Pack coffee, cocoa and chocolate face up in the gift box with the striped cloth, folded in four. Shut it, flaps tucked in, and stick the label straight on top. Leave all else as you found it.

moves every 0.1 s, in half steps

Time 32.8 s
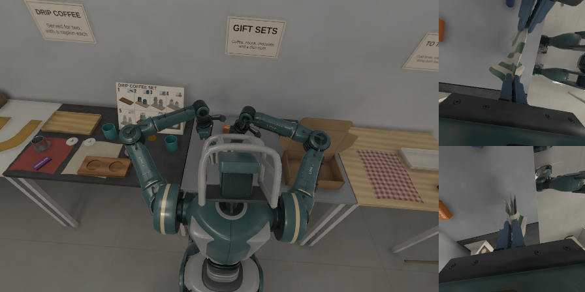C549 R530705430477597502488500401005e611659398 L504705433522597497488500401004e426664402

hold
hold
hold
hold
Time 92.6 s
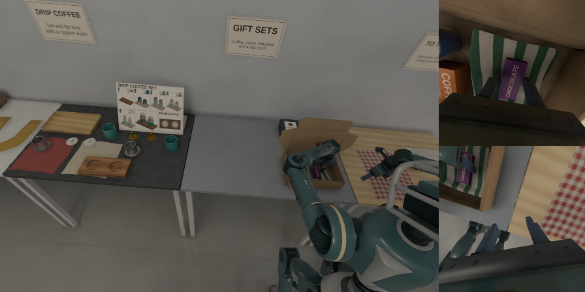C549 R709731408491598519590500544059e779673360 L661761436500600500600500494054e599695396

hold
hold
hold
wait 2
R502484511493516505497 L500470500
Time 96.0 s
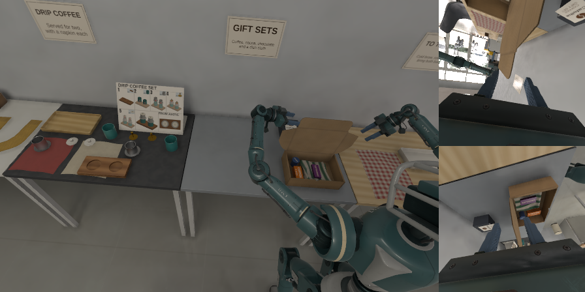C549 R709702454445584503494500400050e753668379 L612683460595528517483500599055e556687379

hold
L500500500
hold
R498502501 L504500499500502500487
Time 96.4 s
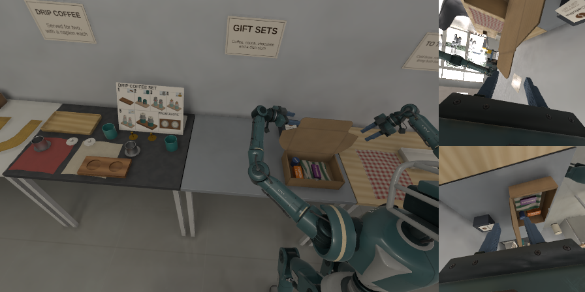C549 R709702454445584503494500400050e753668379 L612683460595527518482500598054e556687378

R488514501 L521508495500514500500
R477528501 L539514493500526500500
R472534505499498498500 L545516496501530502500
R471534503e487508509 L542514493501528502500e566500540
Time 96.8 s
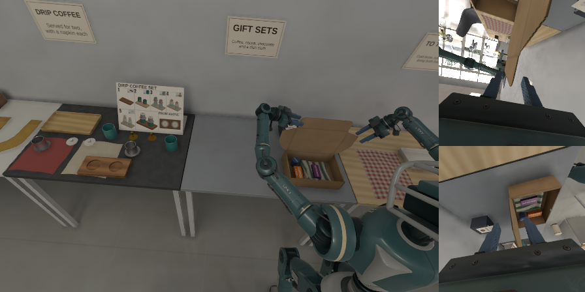C549 R704708455446584503495500400050e752670380 L621686459596528500500500600042e564687385

R470536501e493512505 L523510494500516500500
R470534501e493518507 L508506497
R472532502 L500500500
R477528501502498499500
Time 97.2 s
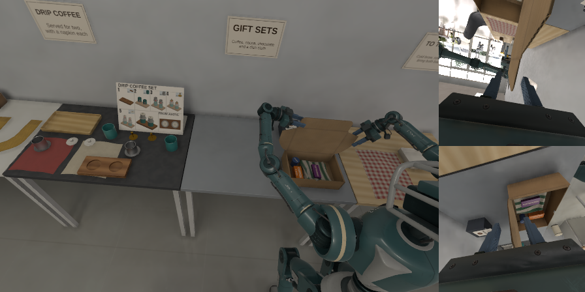C549 R698716455446584502495500400050e750674382 L622687459596527496504500600042e569687388

R487516502
hold
hold
R502500499498500501460 L500500500500500500460
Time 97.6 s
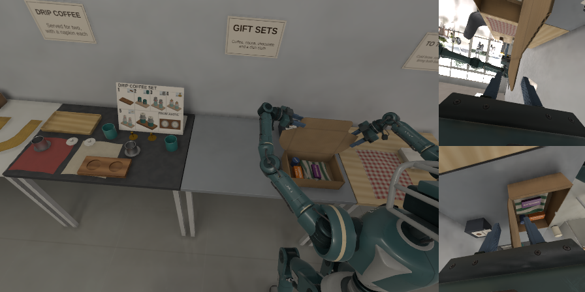C549 R697717455446584502496500400050e749674382 L622687459596527496504500600040e570687388

R500500500498500501460 L500500500500500500460
R500500500500500500460 L500500500500500500464
R500500500500500500461
hold
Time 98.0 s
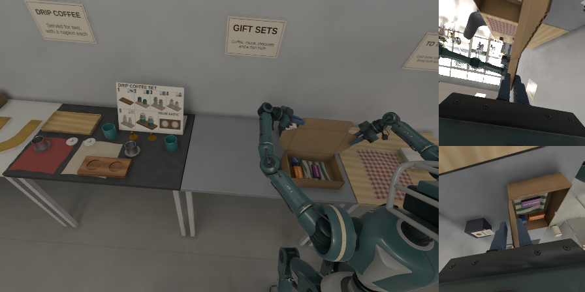C549 R697717455446584502496500400017e749675382 L622687459596527496504500600004e570687388

hold
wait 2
R500500500500500500500
hold
hold
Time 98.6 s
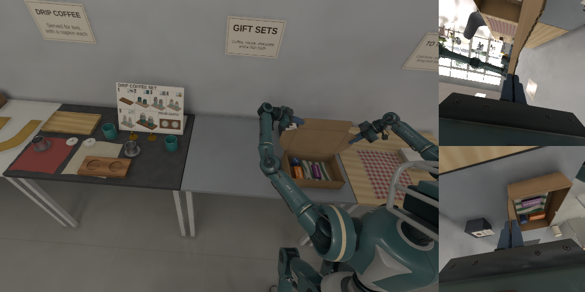C549 R697717455446584502496500400002e749675382 L622687459596527496504500600002e570687388

L501502494514500500500
L499502488529500500500
L499504484538500498500
L499506484543500500500
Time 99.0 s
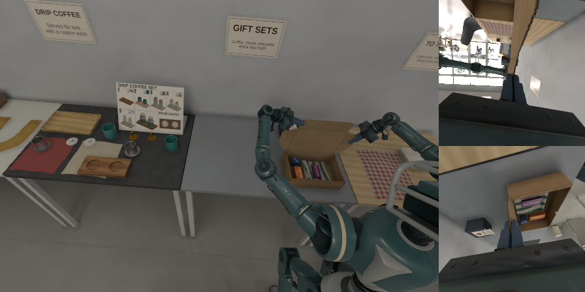C549 R697717455446584503496501400002e749675382 L622687457596527501504482598002e563691384

L499506484548502499500
L500508486548502499500
L498510487549500498500
L498512487549500498500
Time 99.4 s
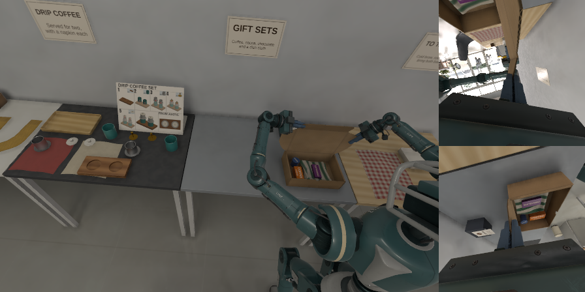C549 R697717455446584503496501400002e749675382 L622688453597524510504449586002e556697377

L499514488549500498500e474522472
L499514488549500498500e478522474
L499514491548500499500
L499516491548500499500
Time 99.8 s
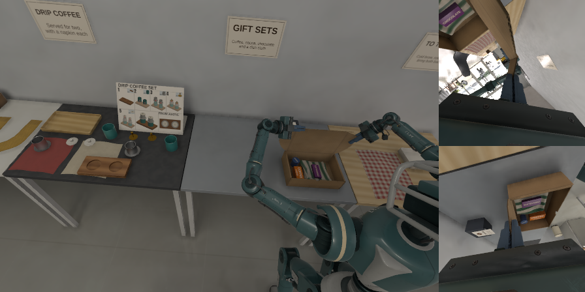C549 R697717455446584503495501400002e749674382 L622690450597517518503422563002e551703371

L500516493549500498500
L498516494549500498500
L499516496548500499500
L499516498548500499500
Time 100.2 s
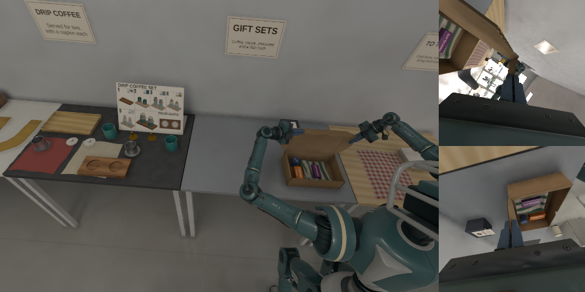C549 R697717455446584503495500400002e749674382 L622694449597508522501405531002e550710367

L499516498548500499500
L500516500549498498500e505530489
L500516500549498498500
L501516502548498499500
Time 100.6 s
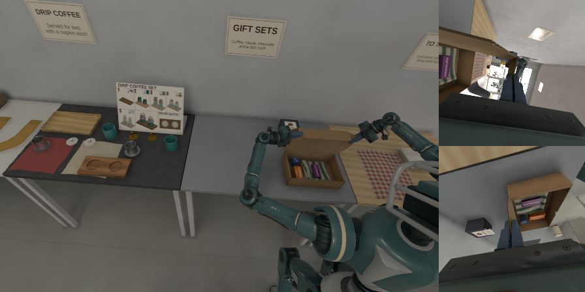C549 R697717455446584503495500400002e749675382 L622698448597499523500400496002e551717365

L501514504548498499500
L502514506547498497500
L501512504539498497500
L502506503528498498500
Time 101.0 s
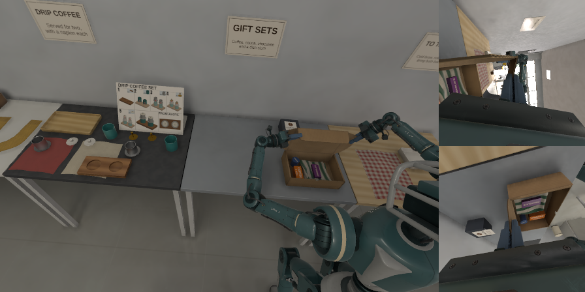C549 R697717455446584503495500400002e749675382 L622701449597490521499407464002e556723366

L500498500504498499500
L501490497481498501500
L501484497464498500500
L501482497455500502500e474464498
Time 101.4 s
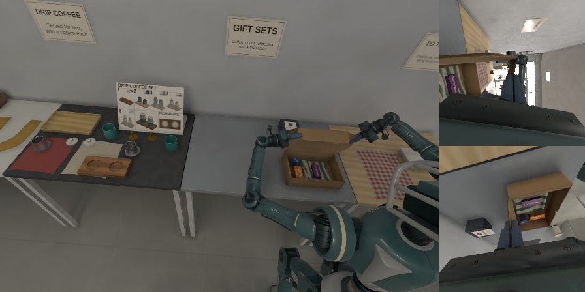C549 R697717455446584503495500400002e749675382 L622700449597493522499403475002e554722365

L499482498452500501500
L499482498453498503500
L500482500453500503500
L499482503453500503500
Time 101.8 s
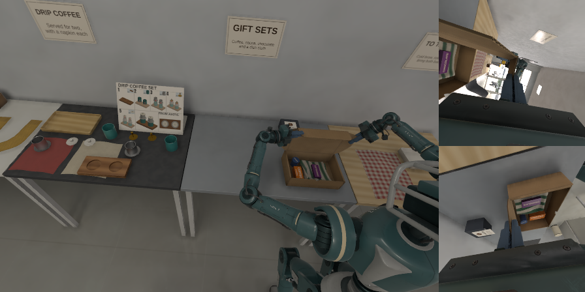C549 R697717455446584503495500400002e749675382 L622696449597504523501401512002e550713366

L501484504452500501500
L501484504455500502500
L501488504462500502500
L501490504472500502500
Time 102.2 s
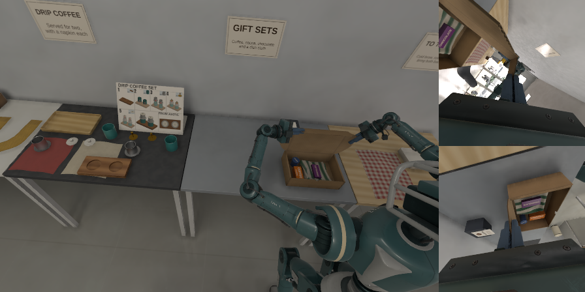C549 R697717455446584502496500400002e749675382 L622692450597513520502410544002e550707369

L501494502486500500500
hold
hold
L499500498500500500540
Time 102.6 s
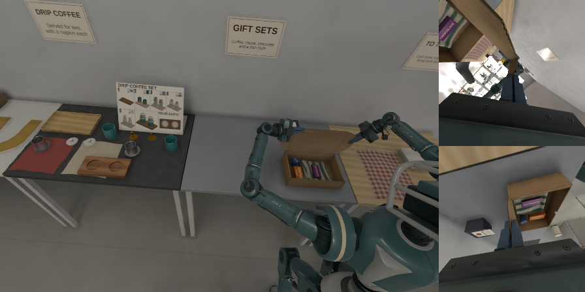C549 R697717455446584502496500400002e749675382 L622692450597514520503414550002e550706370

L497500499500500500540
L497500499502500499540
L494500499502500499533
L477496494
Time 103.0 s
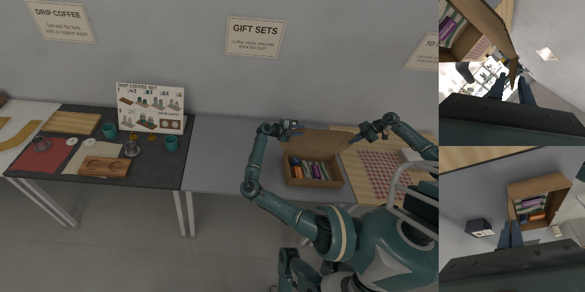C549 R697717455446584502496500400002e749675382 L621692450597514520502413550032e550706369

L456494492e482488484
L446494491502500499500
L444496492507502503500
L453504496522510511500
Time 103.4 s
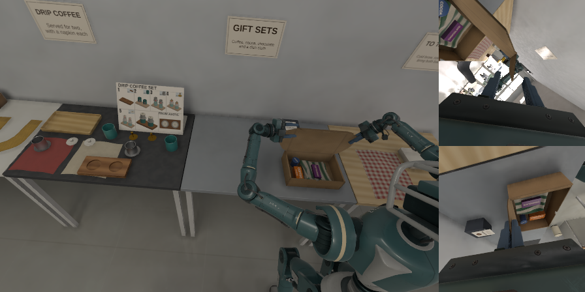C549 R697717455446584502496500400002e749675382 L610691448597514520503412548047e546704366

L464508500541520518500
L469514504552526523500
L466516506554528526500
L466518506554528526500
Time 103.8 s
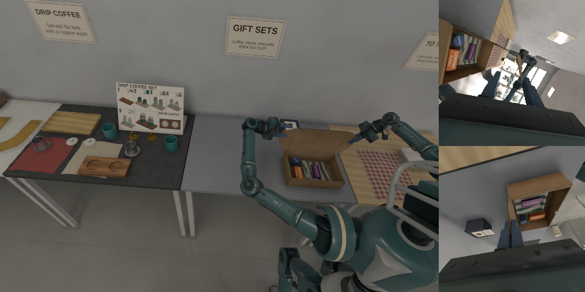C549 R697717455446584502496500400002e749675382 L602693448596525509524404512047e551701372

L468518507556526525500
L471518508557526527500
L474518508557528527500
L480520509557528527500e510474515
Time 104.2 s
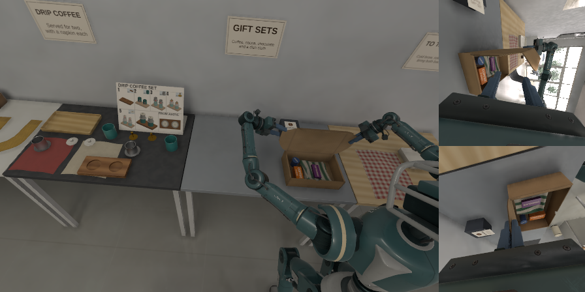C549 R697717455446584502496500400002e749675382 L595697450591541503540415465047e555697377

L483520511557528527500e506476508
L486518512556526525500
L492518513557526527500
L496518512557528527500
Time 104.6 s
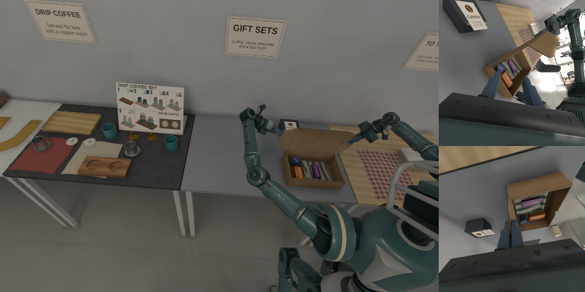C549 R697717455446584502496500400002e749675382 L593702452582557506542447426047e556693378

L499516513556528525500
L502516513556526525500
L503516512552524523500
L511522512536518517500
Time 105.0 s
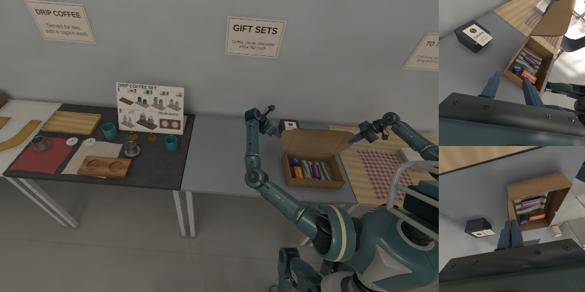C549 R697717455446584502496500400002e749675382 L593705455573567516530490405047e554695376

L521528513518510509500
L532534512507504503500
L538536513503500501500
L538536510
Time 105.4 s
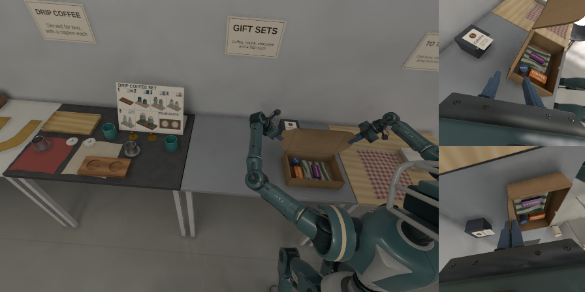C549 R697717455446584502496500400002e749675382 L599712458571568519526500403047e555699377

L534534508
L519520506
L507506503
hold
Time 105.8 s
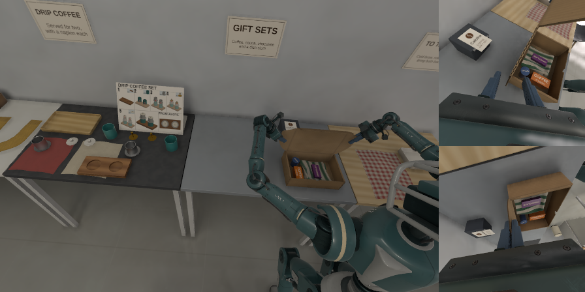C549 R697717455446584502496500400002e749674382 L604717459571568519526500404047e557701378

hold
L500500500500500500460
L500500500500500500460
L500500500500500500460
hold
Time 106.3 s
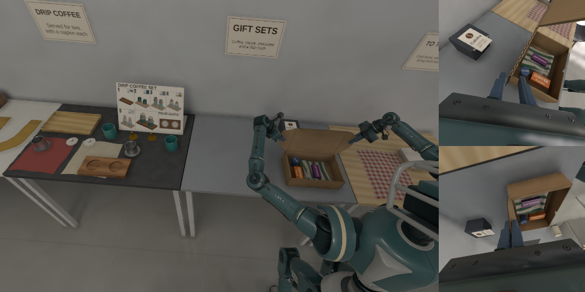C549 R697717455446584502496500400002e749675382 L604717459571568519526500404023e557701377

hold
hold
hold
hold
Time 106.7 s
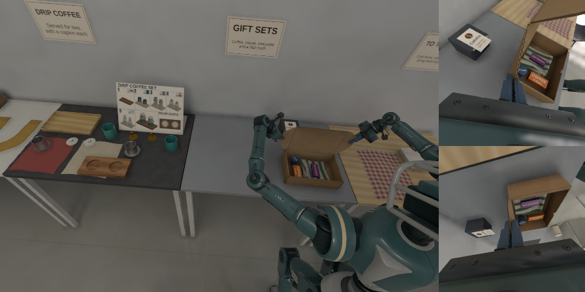C549 R697717455446584502495500400002e749674382 L604717459571568519526500403003e557701378

hold
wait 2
R500500493500510500500 L499500496
R499500488500524500500 L498500489e484496487
R496500483501532502500 L499498484500498500500e483500485
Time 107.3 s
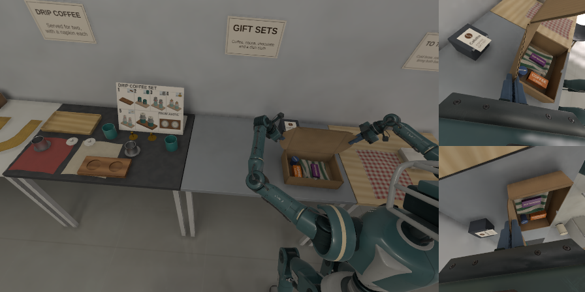C549 R697717454447584508487500401002e753673380 L604717458571568519526500403003e556701376

R495500482499538503500 L500498483500496500500e482502484
R495500482499542503500 L504500485498484501500e475506474
R492500481499542503500 L506500484497472499500
R490500482498542501500 L508500483499464498500
